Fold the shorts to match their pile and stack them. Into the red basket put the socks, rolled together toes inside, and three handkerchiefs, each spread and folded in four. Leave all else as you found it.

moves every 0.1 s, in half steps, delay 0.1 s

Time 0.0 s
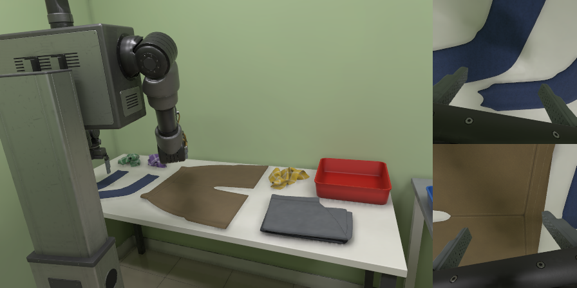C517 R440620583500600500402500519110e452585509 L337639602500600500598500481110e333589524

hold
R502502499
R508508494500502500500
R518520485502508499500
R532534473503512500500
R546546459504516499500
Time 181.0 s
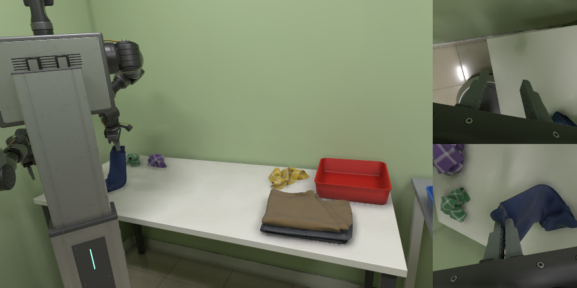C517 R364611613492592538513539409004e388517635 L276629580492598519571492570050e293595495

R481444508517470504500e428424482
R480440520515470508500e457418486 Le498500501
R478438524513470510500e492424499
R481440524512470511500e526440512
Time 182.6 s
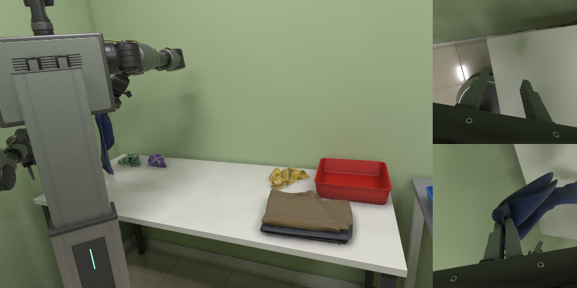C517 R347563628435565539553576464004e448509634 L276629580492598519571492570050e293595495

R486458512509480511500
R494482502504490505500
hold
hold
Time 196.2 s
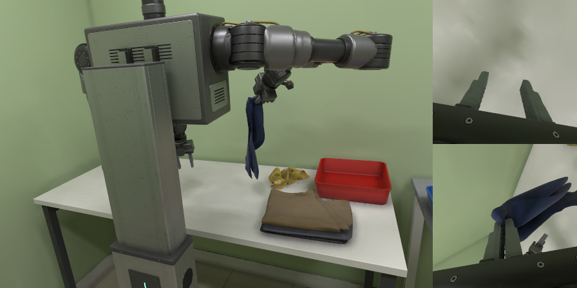C517 R537554560474557578518582446004e612511476 L454629576508598519600492495050e402595507

R492494515 L518482493522534495500
R492494515501500502500 L519482495522534495500
R493494514503502500500 L519482495523534494500
R494494515 L520482493523534494500
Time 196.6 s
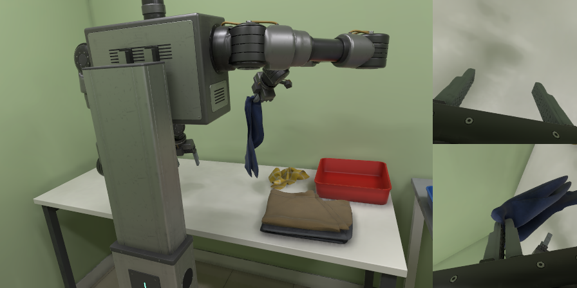C517 R536553563473557578518582446004e611511479 L457626575517594530596492472090e396595504

R494494515 L519480492523534494500
R492494515 L521480490522536495500
R493492514501500502500 L519482492522534495500
R493492514 L520480493523534494500
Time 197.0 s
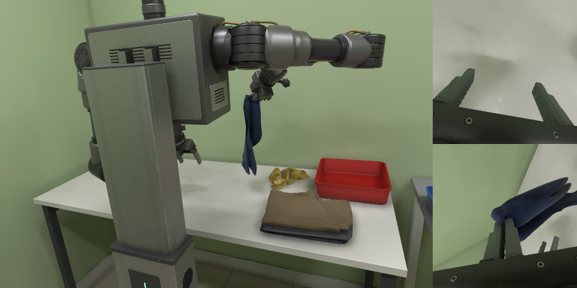C517 R535552566474556578518583447004e610510483 L461622574529587539586495449090e389594503

R494494515 L521480490523534494500
R493494516 L522480489523534494500
R494494515503502500500 L519482489522534495500e465492506
R494494515 L521480490522534495500e471494503
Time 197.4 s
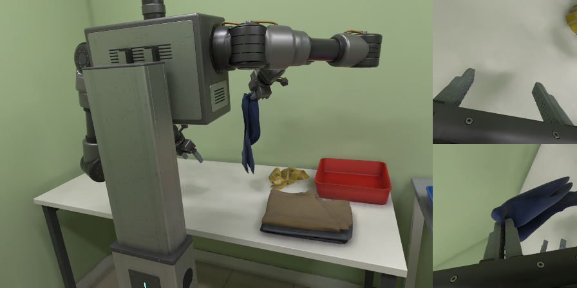C517 R534551568474556579517583447004e610510485 L465619572540580544574500432090e382593505

R493494514 L521480488520534493500e474494503
R493494514 L521480488522534495500e468490514
R493494514 L519482489523534494500e468490514
R493494516 L519482489523534494500e469490519
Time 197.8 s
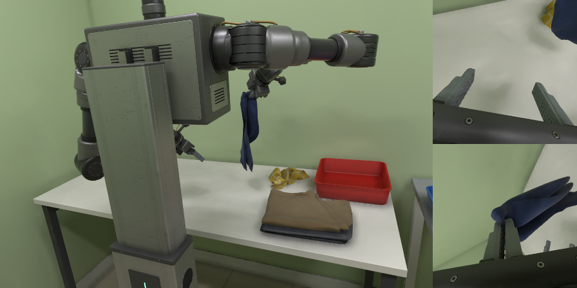C517 R532550572474555580517584448004e608509489 L470614570555571544554511416090e374591507

R493494516501500502500 L519480489520534493500e473490520
R493492514 L519478489522534495500e475488523
R495494512503502500500 L521480488522534495500e475488523
R496494514 L521480485523536494500e477488525
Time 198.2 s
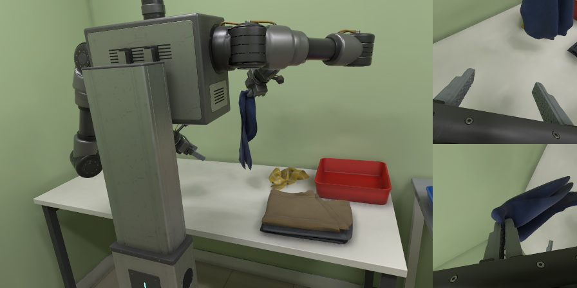C517 R531549574474554580516584448004e607509491 L473611568566563541536521409090e371590510

R493494516 L520480486523536494500
R493492516 L518480487522534495500
R492492515501500502500 L518480487522534495500
R495494512 L517482486520532493500
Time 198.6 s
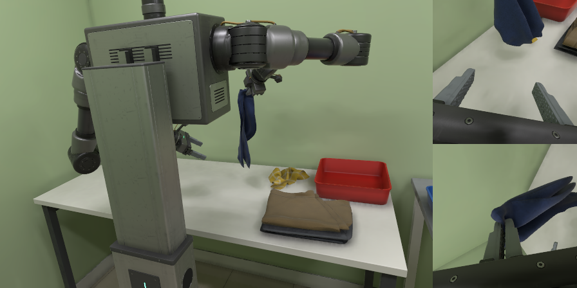C517 R530548577475554581516584449004e606509494 L477607565577555533515535407090e367587515

R496498508 L512488490515522496500
hold
hold
hold
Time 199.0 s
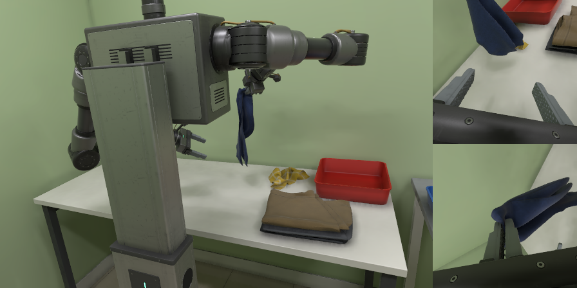C517 R529547579474553581516585449004e605509495 L479604564583550526502544410090e365586519

hold
hold
hold
hold
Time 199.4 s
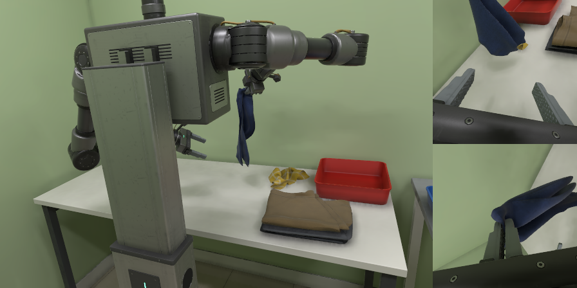C517 R529547579474553581516585449004e605509495 L479604564583550526502544410090e365586520

hold
hold
hold
hold
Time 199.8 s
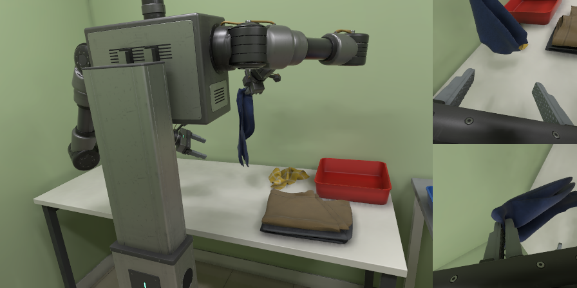C517 R529547579474553581516585449004e605509495 L479604564583550526502544410090e365586520

hold
hold
hold
hold
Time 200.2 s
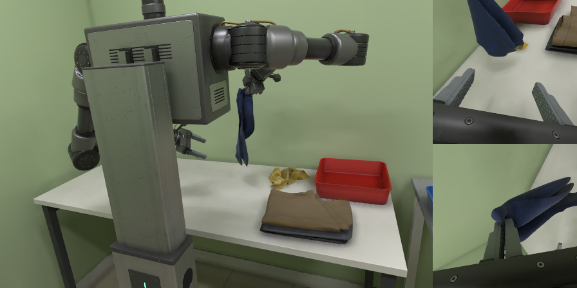C517 R529547579474553581516585449004e605509495 L479604564583550526502544410090e365586519

hold
hold
hold
hold
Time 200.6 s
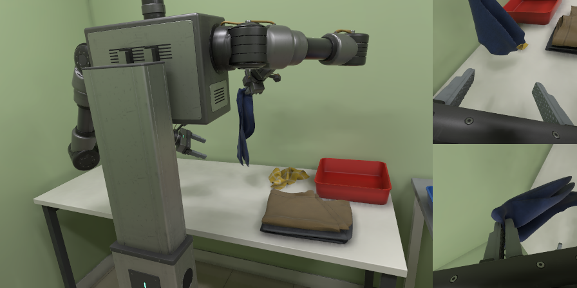C517 R529547579474553581516585449004e605509495 L479604564583550526502544410090e365586519

hold
hold
hold
hold
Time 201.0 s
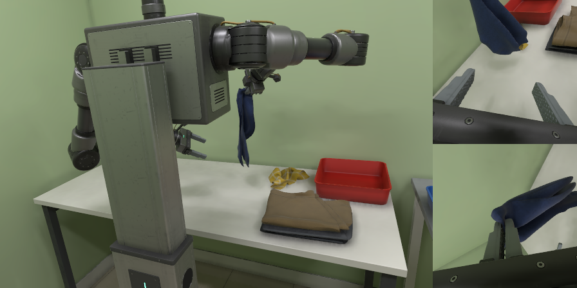C517 R529547579474553581516585449004e605509495 L479604564583550526502544410090e365586519

hold
hold
hold
hold
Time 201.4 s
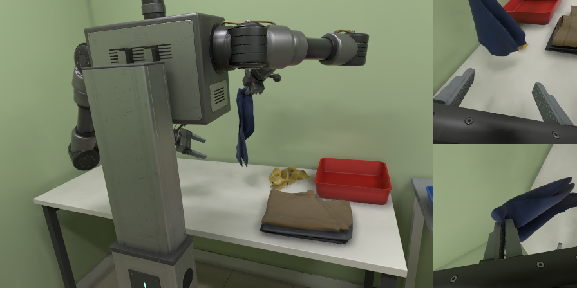C517 R529547579474553581516585449004e605509495 L479604564583550526502544410090e365586519

hold
hold
hold
hold
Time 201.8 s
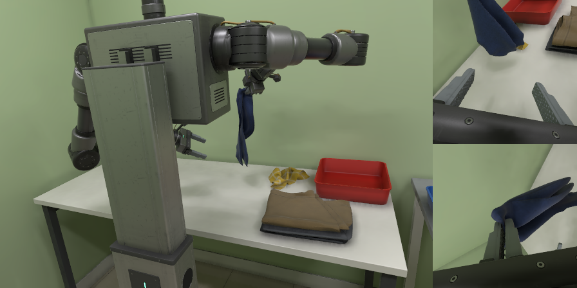C517 R529547579474553581516585449004e605509495 L479604564583550526502544410090e365586519

hold
hold
hold
hold
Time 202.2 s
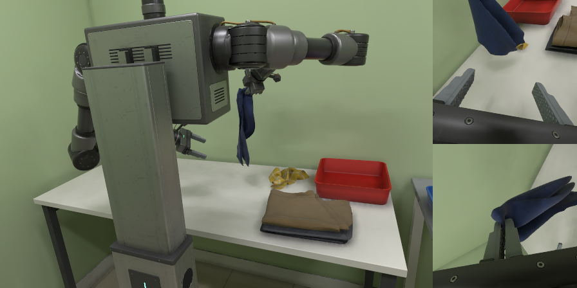C517 R529547579474553581516585449004e605509495 L479604564583550526502544410090e365586519

hold
hold
hold
hold
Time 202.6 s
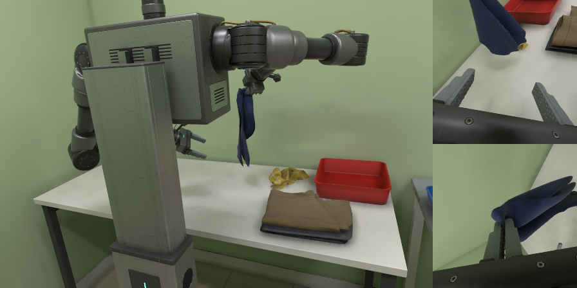C517 R529547579474553581516585449004e605509495 L479604564583550526502544410090e365586519

hold
hold
hold
hold
hold
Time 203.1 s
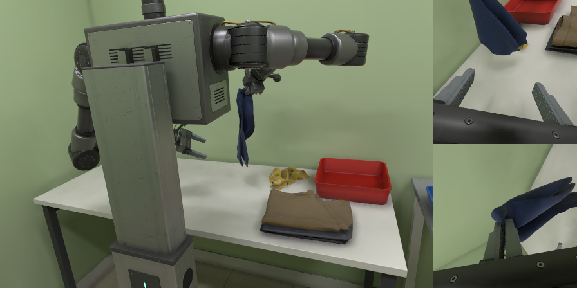C517 R529547579474553581516585449004e605509495 L479604564583550526502544410090e365586519

hold
hold
hold
hold
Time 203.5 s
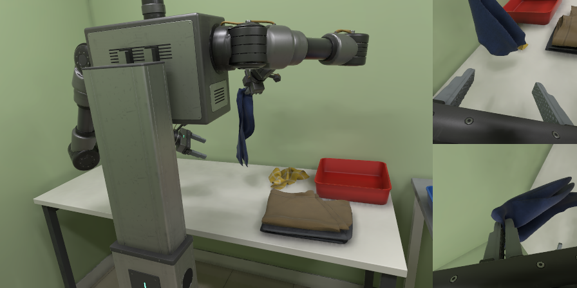C517 R529547579474553581516585449004e605509495 L479604564583550526502544410090e365586519

hold
hold
hold
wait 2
R494500502500502500500 L500504497512504505500
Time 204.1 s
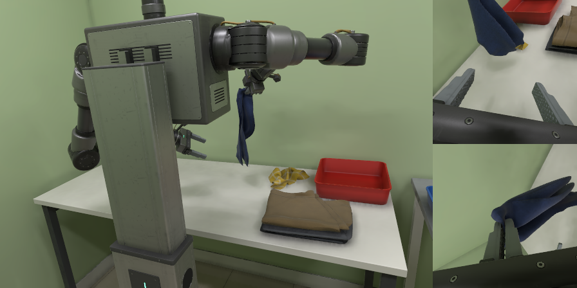C517 R529547579474553581516585449004e605509495 L479604564583550526502544410090e365586519

R490500506 L502506496526508512500
R486500509500502500500 L503508495533510517500
R486500509500502500500 L503508497533510517500
R488500507500504500500 L500510497533510517500
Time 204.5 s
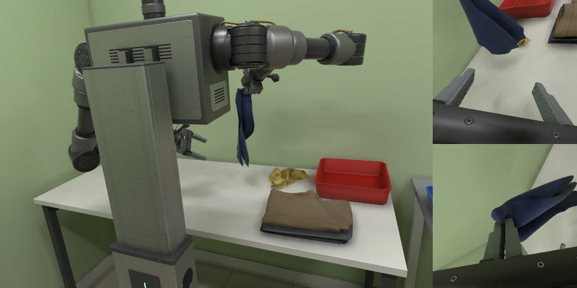C517 R528547580475553581515585449004e604508498 L480605563580551530495555417090e366587517

R488500507 L502508496534510516500
R485500507500504500500 L502508496534510516500
R485500507 L502508496534510516500
R486500509 L503506497535510517500
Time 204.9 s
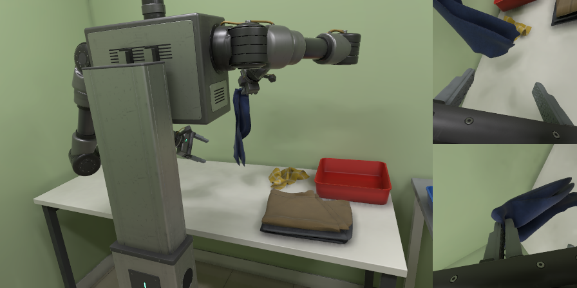C517 R525547582477553582514585449004e601508503 L480607562577553537481573435090e370589509

R486500509500502500500 L503508497535510517500
R488500507500504500500 L503506497533510517500
R488500507 L502508496533510517500
R486500509500504500500 L502506496534510516500
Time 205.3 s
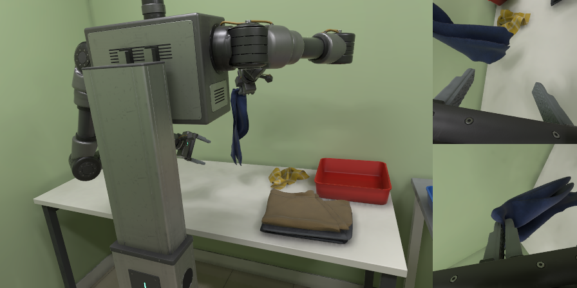C517 R522547583479553582514585449004e598507507 L481608562573552543467583455090e373591501

R486500509 L502506496534510516500
R485500507 L503506497535510517500
R488502507500502500500 L503506497535510517500
R486502509 L506506498532512520500
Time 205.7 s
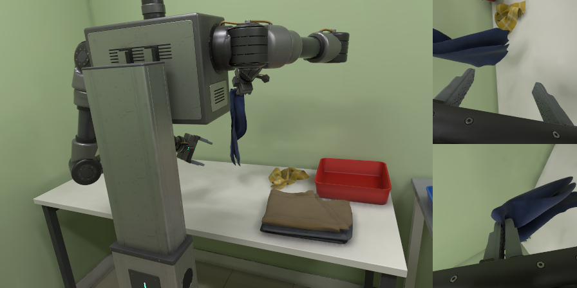C517 R519547585480553582513585449004e595506511 L481610561571550550455587477090e377592493

R486500509501504502500e485490520 L507508499528510524500
R486500509 L508508501527510527500
R485500507500504500500 L508508501527510527500
R488500507 L508508501527510527500
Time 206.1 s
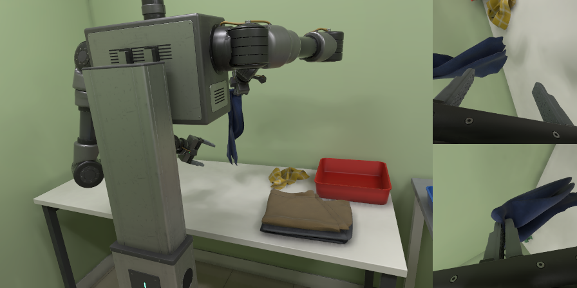C517 R517547587481552583512585449004e593505513 L483611561567550554443582495090e381592490

R487500506 L508508501527508527500
R486500509500502500500 L507508502529508528500
R486500509500504500500 L508506501527510527500
R486500509 L508506501527510527500
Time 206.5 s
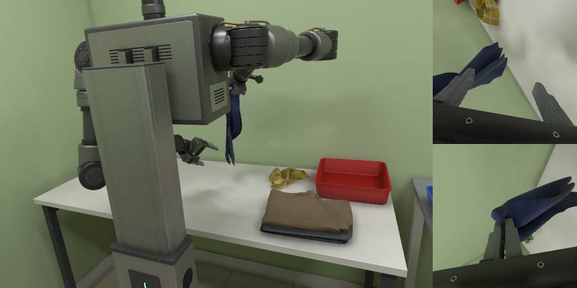C517 R514548588482553583511585448004e590504517 L484613561561551560429569514090e387593485

R486502509 L507508502527510527500
R486502509500502500500 L508508501527508527500
R488500507500504500500 L508506501527508527500
R488498507 L510506499527510527500
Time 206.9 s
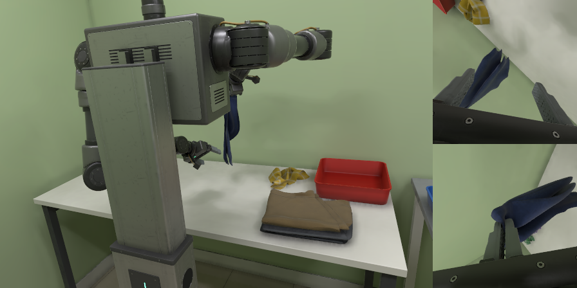C517 R512548590484553583510585448004e585503522 L486614562556550566419548532090e394593482

R487500506498504501500 L511504501527510527500e492508565
R485502507 L513504500526510525500e475512644
R486502509500502500500 L508506504525508523500e482506696
R492502509 L498508507517506517500e498496653
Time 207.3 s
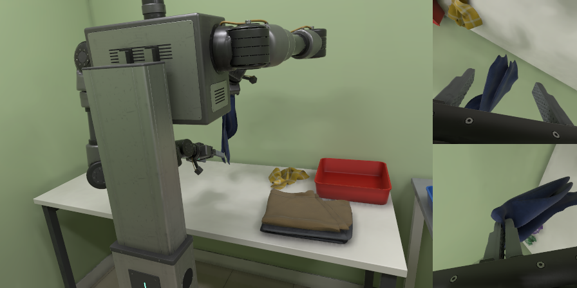C517 R509548591486553584509585448004e582502525 L489615561552546572415526545090e392595504

Le503494578
R500498497
hold
hold
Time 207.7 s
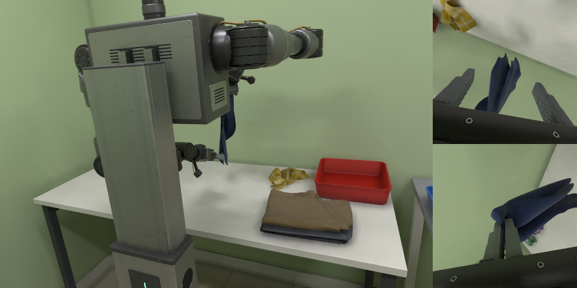C517 R508548592486553584509585448004e581502525 L488616562551545573414519548090e392594514

hold
L500502503
R500502506 L500502503
hold
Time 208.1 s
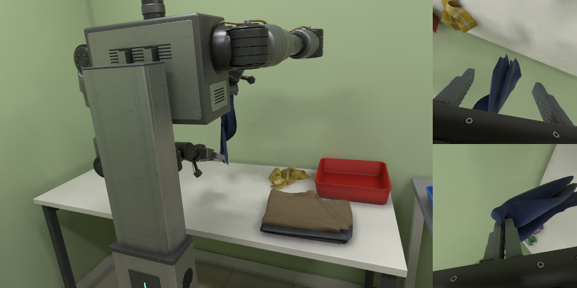C517 R508548592486553584509585448004e581502525 L488616562551546573414519548090e392594514

hold
hold
hold
hold
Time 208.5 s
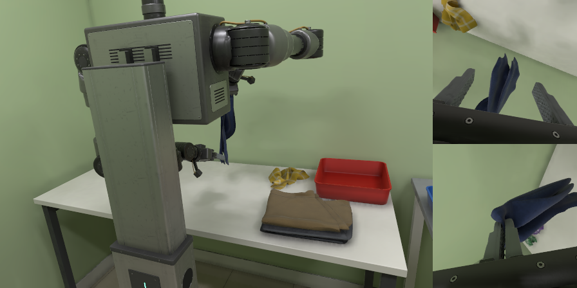C517 R508548592486553584509585448004e581502525 L488616562551545573414519548090e392594514

hold
L500500500
hold
hold
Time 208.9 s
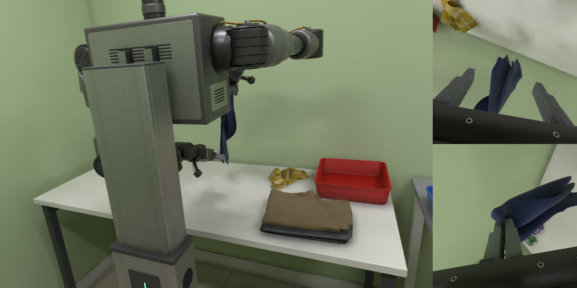C517 R508548593486553584509585448004e581502525 L488616562551546573414519548090e392594514

hold
hold
hold
hold
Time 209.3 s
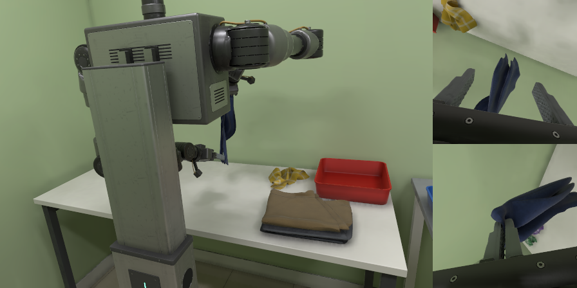C517 R508548593486553584509585448004e581502525 L488616562551546573414519548090e392594514

hold
hold
hold
hold
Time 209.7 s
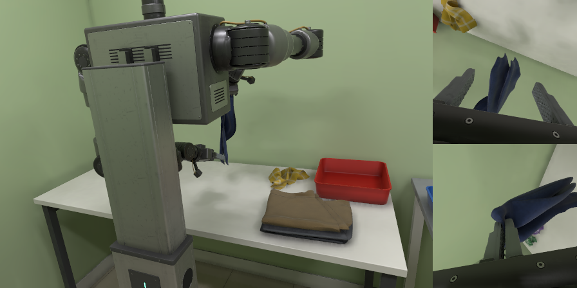C517 R508548593486553584509585448004e581502525 L488616562551546573414519548090e392594514

hold
hold
hold
hold
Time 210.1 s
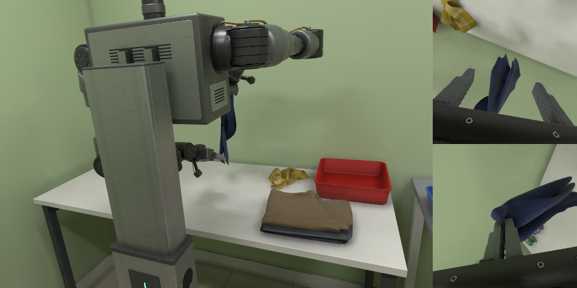C517 R508548593486553584509585448004e581502525 L488616562551546573414519548090e392594514

hold
hold
hold
hold
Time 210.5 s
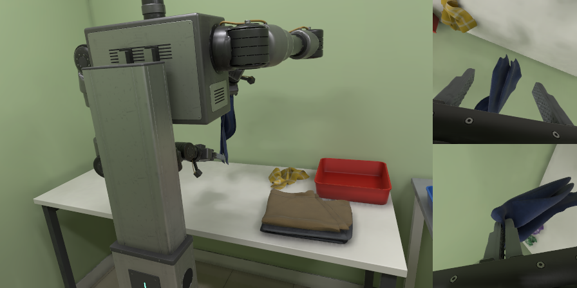C517 R508548593486553584509585448004e581502525 L488616562551546573414519548090e392594514

hold
hold
hold
hold
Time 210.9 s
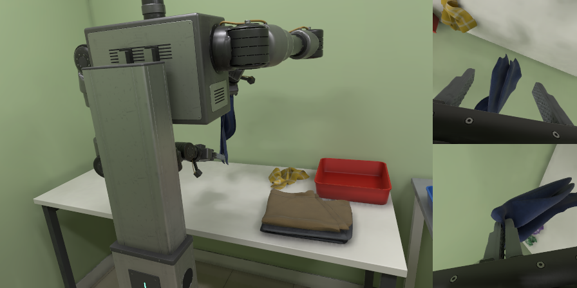C517 R508548593486553584509585448004e581502525 L488616562551546573414519548090e392594514

hold
hold
hold
hold
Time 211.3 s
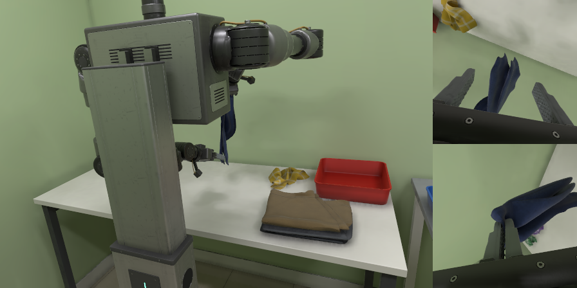C517 R508548593486553584509585448004e581502525 L488616562551546573414519548090e392594514

hold
L511504522
L522508544
L530512561
L532514560
L535520560
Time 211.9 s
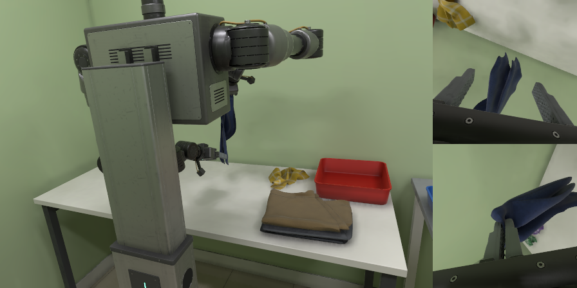C517 R508548592486553584509585448004e581502525 L492618569551545573414519548090e394593519

L539528562
L541536562
L539534559
L525522536500500500500
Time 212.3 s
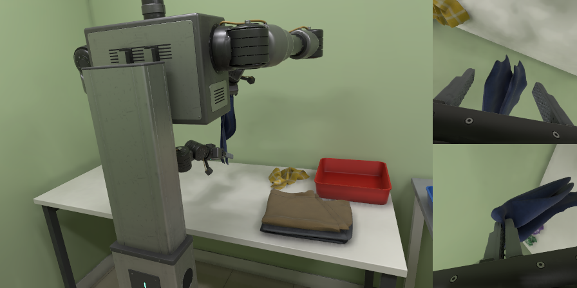C517 R508548592486553584509585448004e581502525 L499623582551545573414519548090e401592527

L510508515
hold
hold
hold
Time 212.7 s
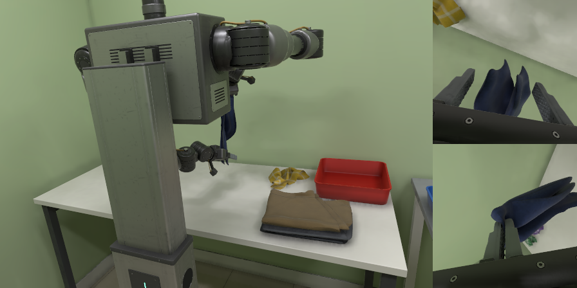C517 R508548593486553584509585448004e581502525 L503626587551545573414519548090e404591529

hold
hold
L500500497
hold
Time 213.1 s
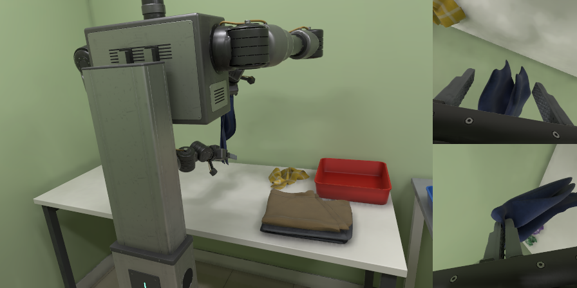C517 R508548593486553584509585448004e581502525 L502626587551545573414519548090e404591529

hold
hold
hold
hold
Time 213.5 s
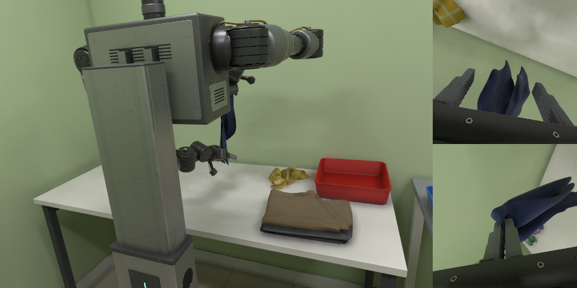C517 R508548592486553584509585448004e581502525 L502626586551545573414519548090e404591529

hold
L500500500500500500460
L500500500500500500460
L500498500500500500460
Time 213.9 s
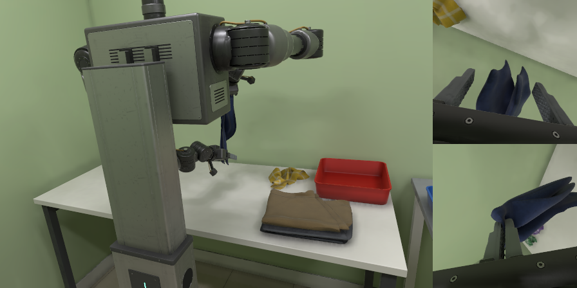C517 R508548593486553584509585448004e581502525 L502626586551545573414519548086e404591529

L500498500500500500460
L500500500500500500460
L500500500500500500460
L500500500500500500464
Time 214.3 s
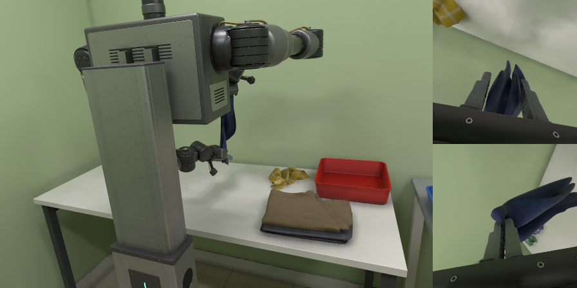C517 R508548593486553584509585448004e581502525 L503626586551545573414519548036e404591529

hold
hold
hold
hold
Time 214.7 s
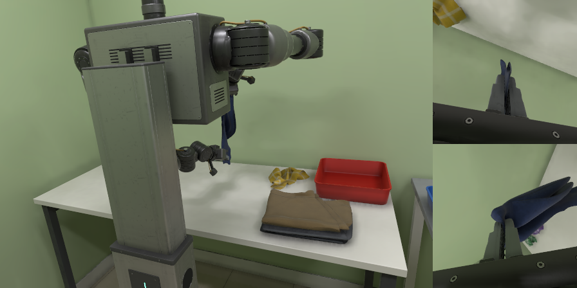C517 R508548593486553584509585448004e581502525 L503626586551545573414519548004e404591529

hold
hold
hold
hold
